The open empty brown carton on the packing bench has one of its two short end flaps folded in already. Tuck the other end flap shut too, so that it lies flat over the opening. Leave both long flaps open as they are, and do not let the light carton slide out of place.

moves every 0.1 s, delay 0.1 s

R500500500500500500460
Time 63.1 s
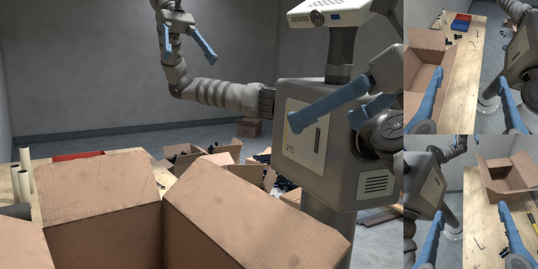C515 R495510487534566433415491449124e483539574 L549529386456562565586507551124e596568323

R496503495501500501460
R490509488501500502460
R481517478503501504500
R473524468504502506500
R466530461505502508460
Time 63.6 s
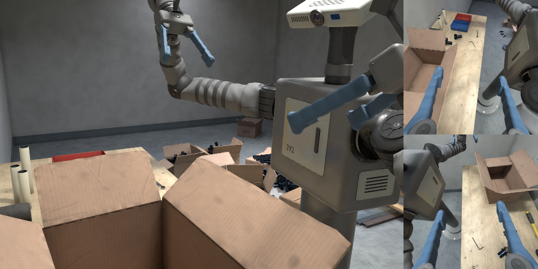C515 R493512485533567433415490448106e482539572 L550529386456562565586507551124e596568323

R462534456505502509460
R459538453505502510460
R459539453505503510460
R459540452506503511472
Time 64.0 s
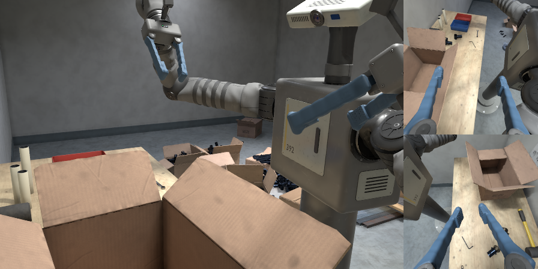C515 R482522472526573437415486449028e478539565 L549529386456562565586507551124e596568323

R459541452506503511500
R459541452506503511500
R460542452505503511500
R461542452505503510500e489507464
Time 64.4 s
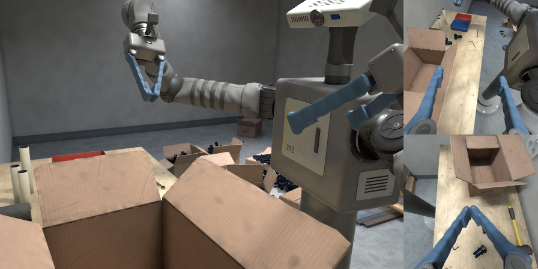C515 R469534458517579441416481450000e474539556 L550529386456562565586507551124e596568323

R462543452505503510500e490508462
R462544452506503510500e491508460
R463544452506503511500
R465543453506503511500
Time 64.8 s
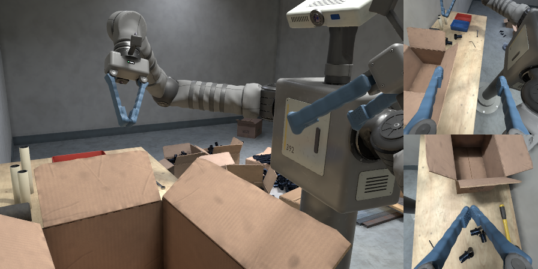C515 R458547443507584446417475451000e471541545 L549529386456562565586507551124e596568323

R468542455505502510500
R474539459504502509500
R480535464503502508500
R486528471503502507500
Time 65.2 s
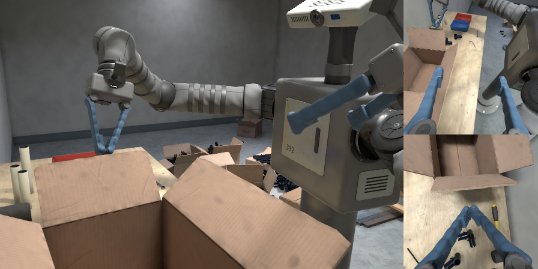C515 R448560430498587451418470451000e469542533 L549529386456562565586507551124e596568323

R492522478
R497515486501501504500
hold
R500504497
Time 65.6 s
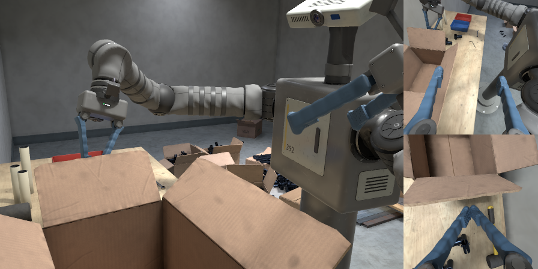C515 R444568422492588454419467451000e469544526 L549529386456562565586507551124e596568323

hold
hold
hold
R500499499
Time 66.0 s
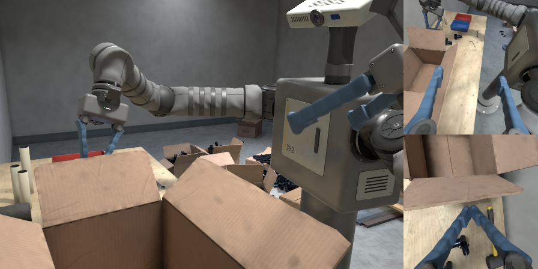C515 R444569421491588453420466451000e469545526 L550529386456562565586507551124e596568323

R503498494
R507497487500500499500
R512493480
R515488475
R518482471500499499500e502488470
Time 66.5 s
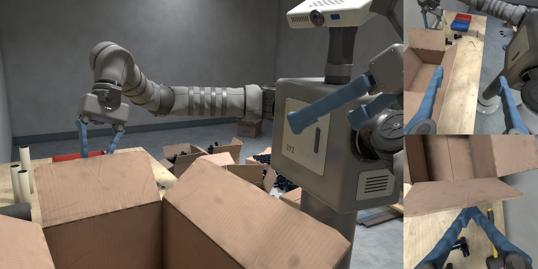C515 R446568418491588453419466451000e469544523 L549529386456562565586507551124e596568323

R520478468500499498500e503486467
R523477464500499497500e505486463
R526480460499499496500
R528487456499499496500
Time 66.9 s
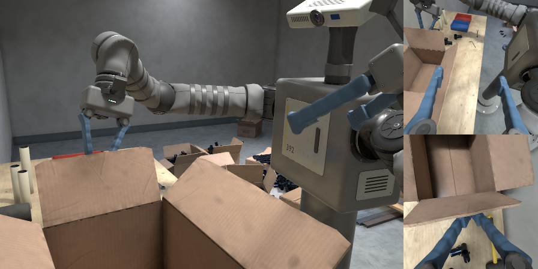C515 R451562409493588454419468450000e470540514 L549529386456562565586507551124e596568323

R529495454499499496500
R529506454499499497500
R528516456
R525523461499500498500
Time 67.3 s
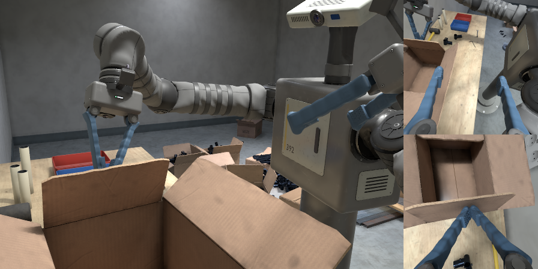C515 R460560395498588453419471450000e472537501 L550529386456562565586507551124e596568323

R520527468
R516528475498500499500
R511526482
R508523487e503520492
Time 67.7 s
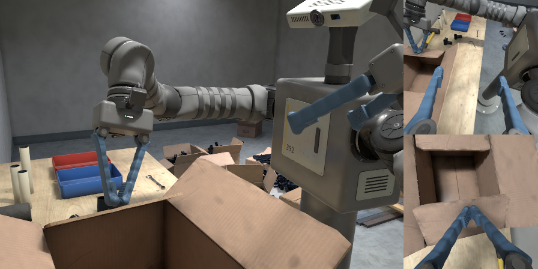C515 R466567385499588453418472450000e475541492 L550529386456562565586507551124e596568323

R506518491
R504514494
R503510496
R502507498
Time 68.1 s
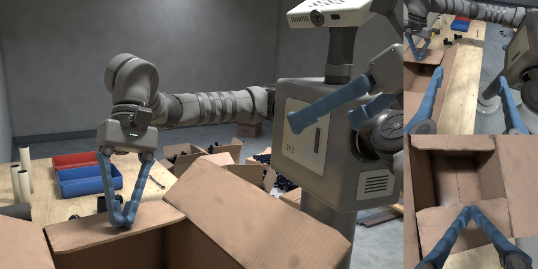C515 R469573381499587452418472450000e476546490 L549529386456562565586507551124e596568323

R501505499
hold
hold
hold
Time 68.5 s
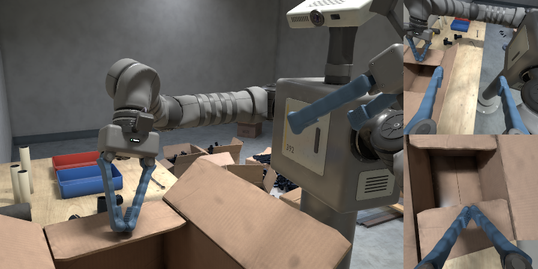C515 R469575381499587451418472450000e476548490 L550529386456562565586507551124e596568323

R500488502
R500474505501500500540
R500455511501500500540
R500443518501500500540
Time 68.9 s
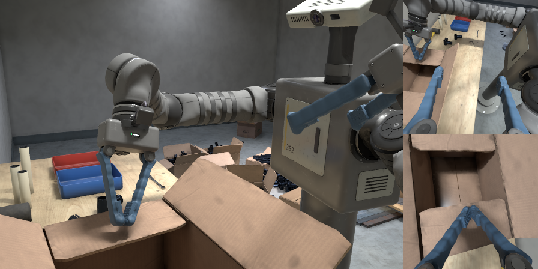C515 R469571381499588452418472450000e476546490 L549529386456562565586507551124e596568323

R499436525501500500540e498459512
R500436530501500500540e498460516
R500440534501500500540e498463519
R501447534501501500540
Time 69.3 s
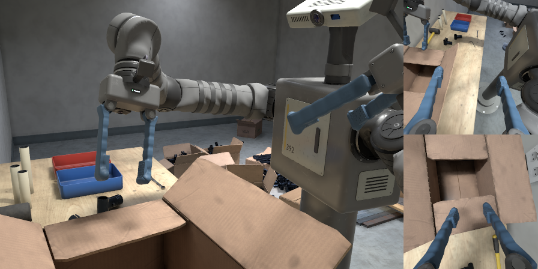C515 R469550390499588452418472450082e475531495 L549529386456562565586507551124e596568323

R500457531501501500540
R500468525501500500527
R500480517501500500500
hold
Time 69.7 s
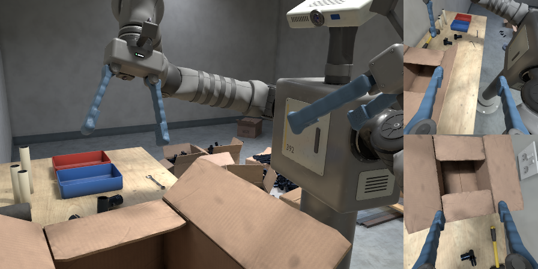C515 R469540398498588453418472450124e474525500 L550529386456562565586507551124e596568323

hold
R500499501
hold
hold
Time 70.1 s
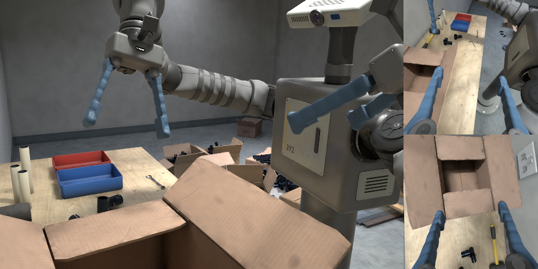C515 R469538399498588453418472450124e474523501 L549529386456562565586507551124e596568323

hold
hold
hold
hold
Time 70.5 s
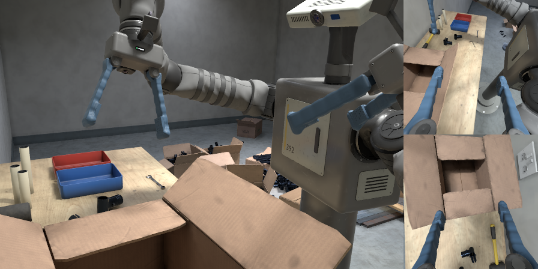C515 R469538399498589453418472450124e474523501 L549529386456562565586507551124e596568323

hold
hold
hold
hold
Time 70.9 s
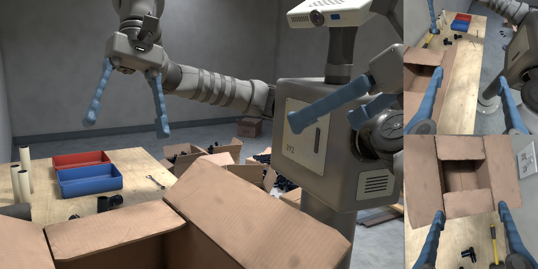C515 R469538399498588453418472450124e474523501 L550529386456562565586507551124e596568323

done
